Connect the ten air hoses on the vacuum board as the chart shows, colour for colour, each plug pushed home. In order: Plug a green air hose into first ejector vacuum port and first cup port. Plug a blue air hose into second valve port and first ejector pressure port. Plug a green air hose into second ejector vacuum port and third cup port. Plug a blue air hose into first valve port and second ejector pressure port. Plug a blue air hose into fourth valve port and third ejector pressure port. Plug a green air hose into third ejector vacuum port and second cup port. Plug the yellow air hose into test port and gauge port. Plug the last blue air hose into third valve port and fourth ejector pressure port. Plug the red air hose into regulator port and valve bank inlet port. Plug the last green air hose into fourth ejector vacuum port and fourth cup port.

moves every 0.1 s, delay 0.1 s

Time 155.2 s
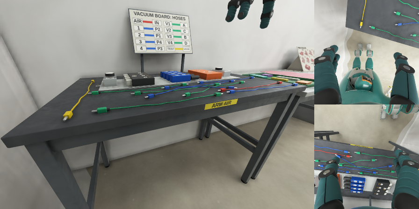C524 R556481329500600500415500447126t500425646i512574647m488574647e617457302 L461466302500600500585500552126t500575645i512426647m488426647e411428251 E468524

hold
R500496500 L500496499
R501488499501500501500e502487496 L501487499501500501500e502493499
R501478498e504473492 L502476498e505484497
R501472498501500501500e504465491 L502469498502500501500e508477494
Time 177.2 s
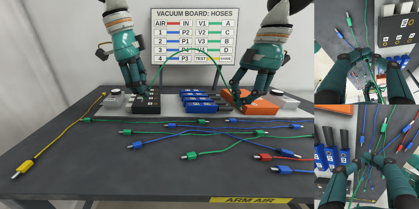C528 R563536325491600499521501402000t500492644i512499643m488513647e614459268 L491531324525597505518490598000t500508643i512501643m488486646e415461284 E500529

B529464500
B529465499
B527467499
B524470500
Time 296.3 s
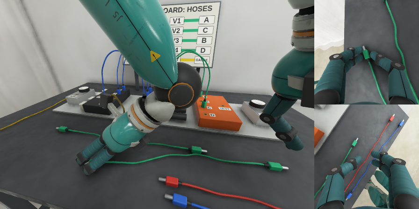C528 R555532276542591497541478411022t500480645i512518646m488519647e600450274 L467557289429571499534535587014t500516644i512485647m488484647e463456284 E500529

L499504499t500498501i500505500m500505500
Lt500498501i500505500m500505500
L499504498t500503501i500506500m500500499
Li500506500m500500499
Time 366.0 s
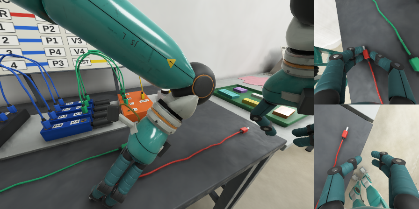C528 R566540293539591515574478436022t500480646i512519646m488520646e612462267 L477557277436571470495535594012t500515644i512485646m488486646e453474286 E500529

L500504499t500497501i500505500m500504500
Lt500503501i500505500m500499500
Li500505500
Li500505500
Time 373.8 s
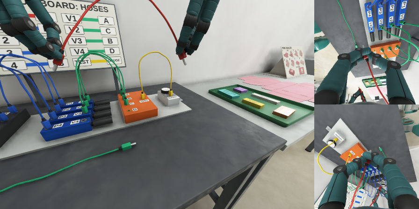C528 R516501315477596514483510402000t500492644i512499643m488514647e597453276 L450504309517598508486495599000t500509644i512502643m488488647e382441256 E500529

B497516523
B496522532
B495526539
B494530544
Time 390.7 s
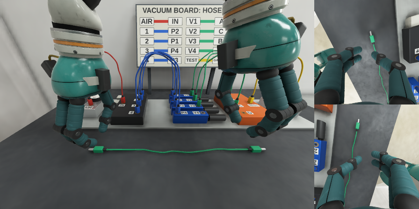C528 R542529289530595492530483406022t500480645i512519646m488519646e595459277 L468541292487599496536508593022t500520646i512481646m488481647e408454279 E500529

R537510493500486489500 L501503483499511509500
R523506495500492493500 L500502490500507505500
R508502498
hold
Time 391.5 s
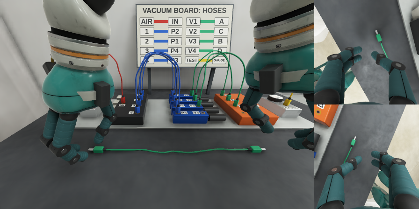C528 R554533287542591497542478412022t500480645i512519646m488519646e601459274 L468542286477597498547513587022t500520646i512481646m488481647e414453282 E500529

L501500500
hold
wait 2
L499503506500500508500
L497506512500500516500
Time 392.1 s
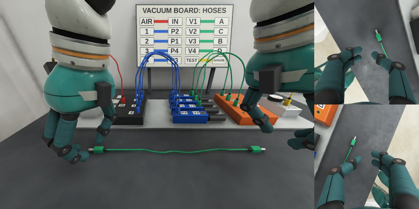C528 R554532287542591497541478412022t500480645i512519646m488519646e601459274 L468542286476597498547513587022t500520646i512481646m488481647e414453282 E500529

L498507514500500519500
L498506514500499519500
L497507515500499518500
L496509515500500518500
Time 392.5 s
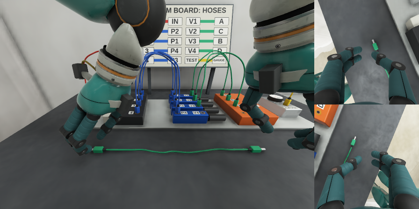C528 R554532287542591497541478412022t500480645i512519646m488519646e601459274 L466545293448585498540527588022t500520646i512481646m488481647e433457286 E500529

L496511514500500518500
L497512513500500517500
L498508508501500511500
hold
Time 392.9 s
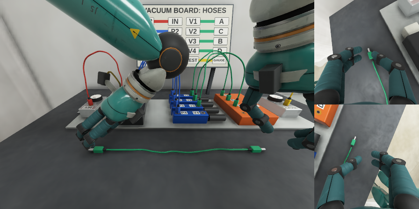C528 R554533287542591497541478412022t500480645i512519646m488519646e601459274 L465549298430572498533535588022t500520646i512481646m488481647e444463287 E500529

hold
L500500500500501500500
hold
hold
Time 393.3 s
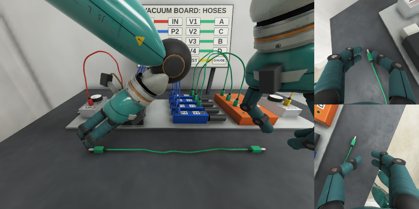C528 R554532287542591497541478412022t500480645i512519646m488519646e601459274 L465549299429571499533535588022t500520646i512481646m488481647e446464287 E500529

hold
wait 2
L499500500
hold
hold
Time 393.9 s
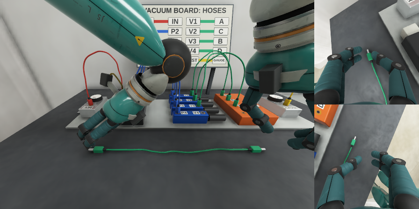C528 R554533287542591497541478412022t500480645i512519646m488519646e601459274 L464549299429571499533535588022t500520646i512481646m488481647e446464287 E500529

hold
L500510499500502500500
L500520499500504500500
L500522499
L501517500500501500500t500495500i500503501m500505500
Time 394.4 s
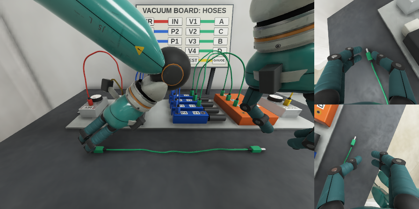C528 R554533287542591497541478412022t500480645i512519646m488519646e601459274 L464555298429571501536535586022t500520646i512481646m488481647e447468287 E500529

L500511501i500504501
L500506500t500495500i500505500m500505500
Lt500496501i500506500m500505500
L499504499t500497501i500506500m500505500
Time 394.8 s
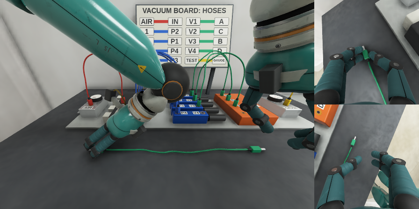C528 R554533287542591497541478412022t500480645i512519646m488519646e601459274 L465558299429570502537535586011t500513645i512485647m488485647e448470287 E500529

L499504499t500502501i500506500m500501500
Li500506499
Li500506500
Lt500490496i500508496m500512496
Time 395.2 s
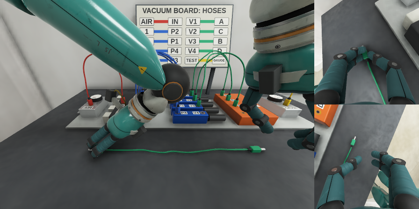C528 R554533287542591497541478412022t500480645i512519646m488519646e601459274 L465558299429570502537535586004t500511644i512492647m488485647e448470287 E500529

Lt500478488i500516491m500521490
Lt500469480i500523485m500528485
Lt500471481i500520488
Lt500474484i500514492m500529485
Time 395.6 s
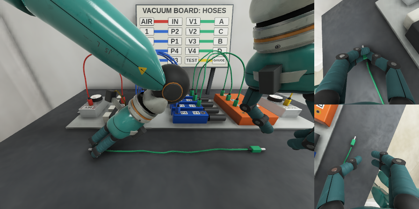C528 R554533287542591497541478412022t500480645i512519646m488519646e601459274 L465558299429570502537535586000t500506643i512502641m488486647e448471287 E500529

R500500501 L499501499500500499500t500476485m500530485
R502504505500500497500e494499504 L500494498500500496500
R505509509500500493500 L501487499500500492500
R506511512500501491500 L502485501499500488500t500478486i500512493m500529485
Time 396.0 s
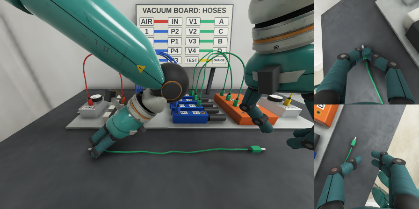C528 R555534288545589497541477412022t500480645i512519646m488519646e598459276 L465557298432573502538534586000t500506642i512502642m488486647e445467288 E500529

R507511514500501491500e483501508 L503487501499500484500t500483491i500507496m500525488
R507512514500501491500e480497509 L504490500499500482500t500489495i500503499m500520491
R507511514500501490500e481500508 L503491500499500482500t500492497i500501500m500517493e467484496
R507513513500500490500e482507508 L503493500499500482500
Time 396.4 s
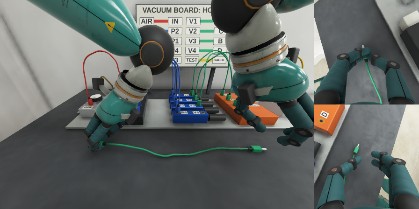C528 R559538294557582496536471411022t500480645i512519646m488519646e591460280 L467552299451587501545525586000t500507643i512501642m488487647e431460287 E500529

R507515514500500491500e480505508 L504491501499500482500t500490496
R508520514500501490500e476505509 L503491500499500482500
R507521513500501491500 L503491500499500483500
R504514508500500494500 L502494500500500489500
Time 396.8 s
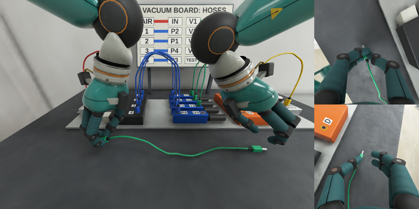C528 R562545300568573495530466411022t500480645i512519646m488519646e582463283 L469548299475597499550513585000t500507644i512500643m488488647e417457283 E500529

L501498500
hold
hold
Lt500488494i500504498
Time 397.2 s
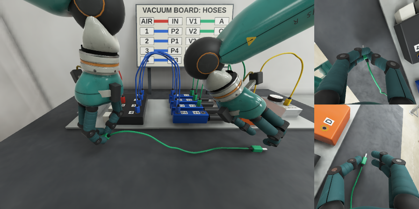C528 R563547301571570495529465411022t500480645i512519646m488519646e580465284 L469547299482598499551510585000t500507644i512500643m488487647e415457283 E500529

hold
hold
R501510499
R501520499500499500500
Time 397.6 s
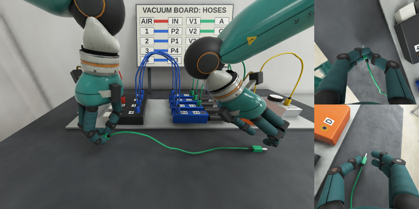C528 R563547301571570495529465411022t500480645i512519646m488519646e580465284 L469547299482598499551510585000t500507644i512501643m488487647e415457283 E500529

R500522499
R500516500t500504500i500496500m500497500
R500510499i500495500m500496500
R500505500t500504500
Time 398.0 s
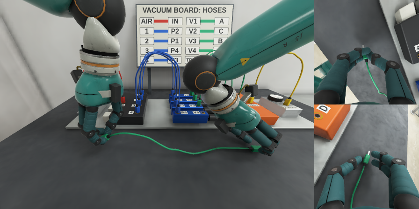C528 R563555301571570495529465411020t500481645i512518646m488518646e579470284 L469547299482598499551510585000t500507644i512501643m488486647e415457283 E500529

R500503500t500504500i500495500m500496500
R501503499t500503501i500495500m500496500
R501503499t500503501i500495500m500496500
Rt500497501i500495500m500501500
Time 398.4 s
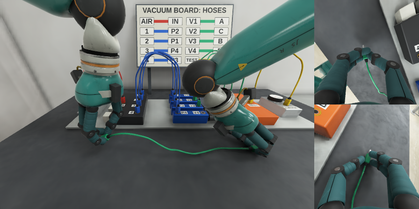C528 R563556301571570496529465411008t500488645i512512647m488514646e579471284 L469547299482598499551510585000t500507644i512501643m488486647e415457283 E500529

Ri500495500
R501503499i500495500
Rt500505498i500496498m500494498
Rt500517492i500488493m500484494
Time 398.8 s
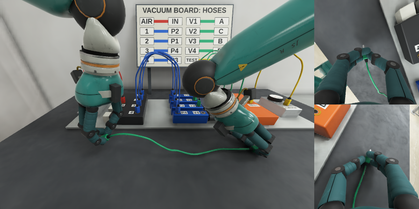C528 R563556301571570496529465411005t500488644i512507647m488515646e579471284 L469547299482598499551510585000t500507644i512501643m488486647e415457283 E500529

Rt500528484i500479487m500476489
Rt500529482i500477487m500475488
Rt500525484i500484491m500473487
Rm500472486
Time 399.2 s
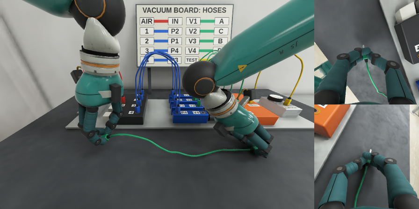C528 R563557301571570496529465411000t500494642i512498642m488514646e579471284 L469547299482598499551510585000t500508644i512501643m488486647e415457283 E500529

R500496500500500503500m500471485
R499487500500500506500t500524485
R498481500500500510500t500521487i500488493m500473486
R497482500500500514500t500516492i500492496m500477490 L501499500
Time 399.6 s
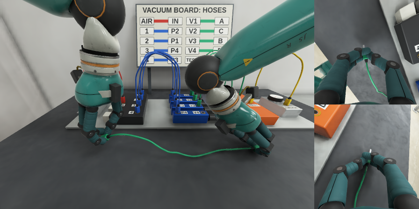C528 R563554301568573496531466411000t500494642i512498642m488514647e581469283 L469547299482598499551510585000t500508644i512501643m488486647e415457283 E500529

R498485501501502516500t500510495i500497498m500482492 L504499500499497498500
R500487503501503517500t500508497i500499500m500484494 L508498500499494495500
R503489505501504517500i500498499 L511497501500492493500
R505490505500505516500m500485494 L514495501500490492500
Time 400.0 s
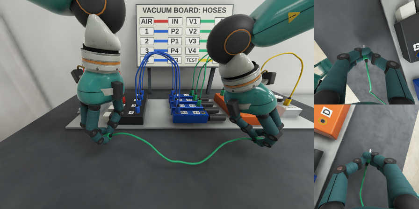C528 R562547302547588495536476410000t500493644i512499643m488514647e597461277 L472546299486599498546508588000t500508644i512501643m488486647e414457282 E500529

R507491506501506516500 L517494501501488490500
R509492507501506516500t500511495i500496498m500484493 L519494501501487489500
R510493508502506515500 L522494502501487489500
R511493510502507515500 L525494504502487489500
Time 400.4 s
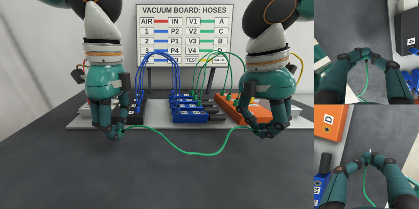C528 R564544304527596494534484407000t500492644i512499643m488514647e606459271 L479544299499600497533503594000t500508644i512501643m488486647e412458282 E500529

R511493512502507516500 L528494505503487489500
R512493513503507516500 L530495505503487489500
R512493514504507515500 L532494506504487489500
R513494514504506515500e516498481 L532494507505487490500
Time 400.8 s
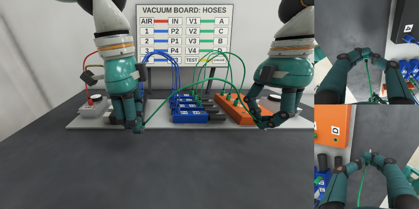C528 R568541308504600496527495404000t500493644i512499643m488514647e617458262 L491542301515599502514496599000t500508644i512501643m488486647e413459282 E500529

R510496511503504511500 L524495504503490493500
R504498505501502505500 L511498502
R500500500500501501500
hold
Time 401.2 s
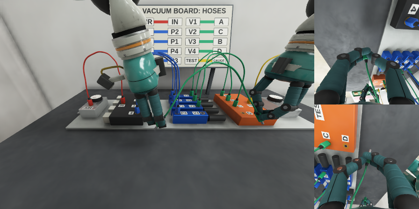C528 R571540313488599500521502402000t500493644i512499643m488514647e621459256 L501540303524597509499491600000t500508644i512501643m488486647e417461283 E500529

L499499500501500499500
hold
hold
hold
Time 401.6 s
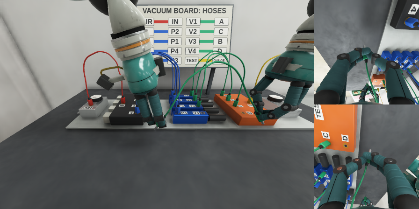C528 R572540313488599500520502402000t500493644i512499643m488514647e621458256 L501540303525596510499490600000t500508644i512501643m488486647e416461283 E500529

R501501499
hold
R500500500
hold
R501499501500501501500 L503500500500499500500
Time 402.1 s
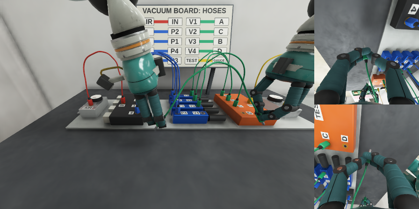C528 R572540312488599500520502402000t500493644i512499643m488514647e622458256 L501540303525596510499490600000t500508644i512501643m488486647e416461283 E500529

R505496503502504506500 L515496501502494496500
R510492505504508511500 L527493502504490493500
R512491505504510513500 L532491501506488492500e517498505
R512491505505510513500 L532491501506487491500e518499505
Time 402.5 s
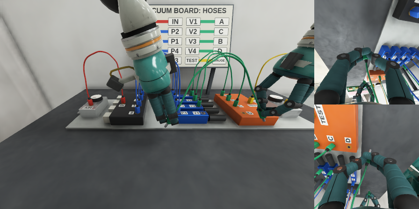C528 R575537314476597506510509401000t500493644i512499643m488514647e626458250 L510537304531593518485486598000t500508644i512501643m488486647e421461285 E500529

R511491506505510513500 L530491504506487491500
R510490507505510513500t500510496m500483493 L528491509507487491500
R509490508506510513500 L525492513507487492500
R508491508507510512500 L522492516507487492500
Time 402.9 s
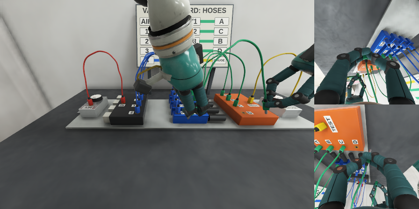C528 R579533317459589518493517402000t500492644i512499643m488514647e631458241 L523533307537587533465480591000t500508644i512501643m488486647e429463286 E500529

R508491508507510512500 L520492519507487492500
R506492509506510512500 L519494522508487492500
R502498512507509512500 L520500525509489493500e519512502
R496505514508507511500 L519506526509491493500t500486493i500504498m500519492e520515501
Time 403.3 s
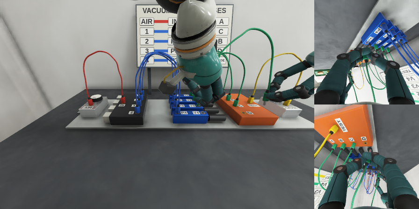C528 R581530321449580532477523405000t500492644i512499643m488514647e633458236 L530531316539579548448476582000t500508644i512501643m488486647e434466287 E500529

R491514514506505509500 L515514523508494495500t500483491i500507497m500521491
R488517512504502506500 L511518518506498496500t500480489i500509495m500524489
R492512507503501503500 L506512510t500477487i500511494m500526488
R497504502 L501503503t500475484i500512493m500529486
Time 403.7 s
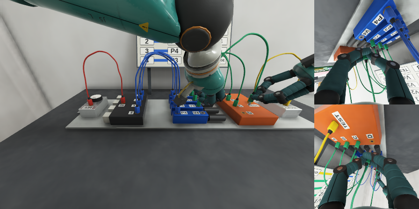C528 R576535327442571541469527409000t500492644i512499643m488514647e633465237 L537537325541571558441473576000t500507644i512503642m488486647e441475287 E500529

Lt500480489i500508496m500524489
Lt500486493i500503499m500520492
L500501500t500489495i500501500m500518493
Li500501499
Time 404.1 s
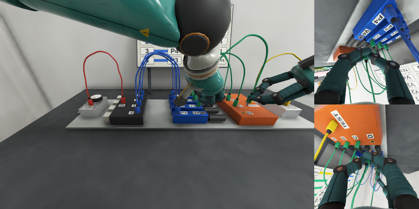C528 R576536327442570542469528409000t500492644i512499643m488514647e633465237 L537537325541571558441472576000t500508645i512502643m488486647e441475287 E500529

Lt500488494
L500500500
hold
L500501501
hold
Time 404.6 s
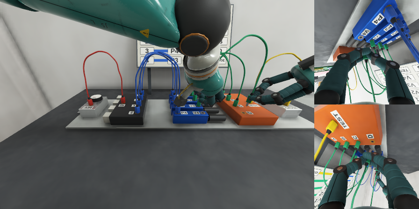C528 R576536327442570542469528409000t500492644i512499643m488514647e633465237 L537537325541571558441472576000t500508645i512502643m488486647e441475287 E500529

L500500500
R500501500 L500501499
R500509500 L501508498
R500516501 L502515496
R500513501 L501512497
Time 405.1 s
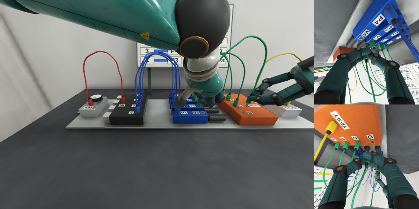C528 R576538327442570542469528409000t500492644i512499643m488514647e633467238 L537539325541571558441472576000t500508645i512502643m488486647e442478287 E500529

hold
L500500500
hold
L500501500
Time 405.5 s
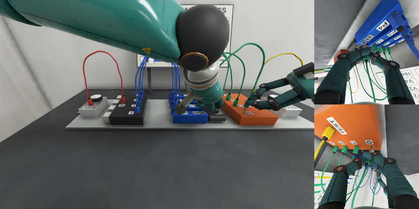C528 R576540327442570542469528409000t500492644i512499643m488514647e633468239 L537541324541571558441472576000t500508645i512502643m488486647e442479287 E500529

R500502499 L500503500
R499504499 L499505500
R499505499 L499505500
R500506500 L500505500e502501500
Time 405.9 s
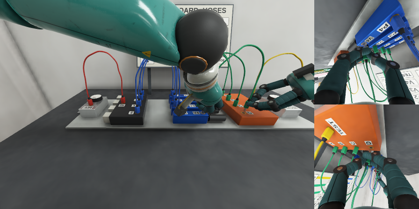C528 R576541327442570542469528409000t500492644i512499643m488514647e633468239 L537543324541571558441472576000t500508645i512502643m488486647e441480286 E500529

R500506500 L500506500e502501500
R500506500 L500506500e502503500
R500504500 L500505500
Rt500512495i500495498m500481492 Lt500486492i500504498
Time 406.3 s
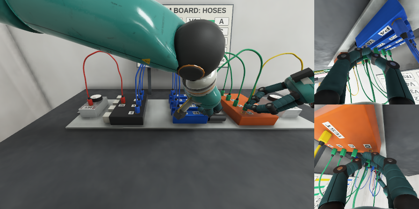C528 R576543327442570542469528409000t500492644i512499643m488514647e633469239 L537545324541571558441472576000t500508645i512502643m488486647e442480286 E500529

Rt500515492i500492496m500479490 Lt500482490i500506497m500521491
Rt500518490i500490495m500477489 Lt500479488i500508495m500523489
Rt500521488i500488493m500474487 Lt500477486i500510494m500526488
Rt500524486i500487492m500472485 Lt500474484i500512493m500528486
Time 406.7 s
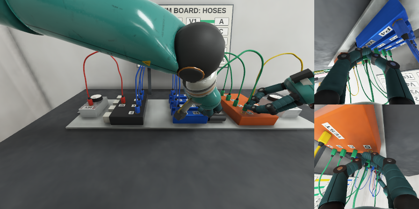C528 R576543327442570542469528409000t500493644i512498643m488514647e633470239 L537545324541570558441472576000t500508644i512503642m488486647e442480287 E500529

R500502500t500526483i500485490m500470483 Lt500472481i500514492m500530484
R500506500i500486491 L499507500i500513492
R499511500t500526484m500469483 L500512501m500531484
R500514500 L499516500t500473482
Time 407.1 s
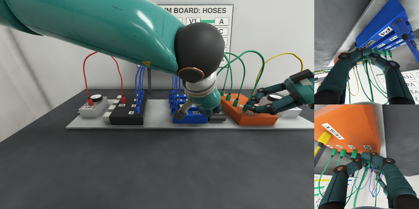C528 R576544327442570542469528409000t500493643i512496642m488514646e633470239 L537545324541570558441472576000t500507644i512504641m488486647e442481287 E500529

R500516499 L499518500
R500515500 L500518500t500472481m500529485
hold
Rt500527482m500472487 L500517500
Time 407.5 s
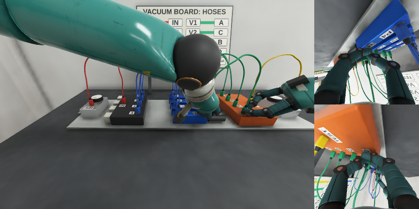C528 R576547328442569543468529410000t500494643i512496642m488513646e633473240 L538547325542569559440472575000t500507643i512505641m488487647e442484287 E500529

hold
R500511499 L500515500
R500506499 L500509500
R500501499 L500501500t500477486i500510494m500524489e502494502
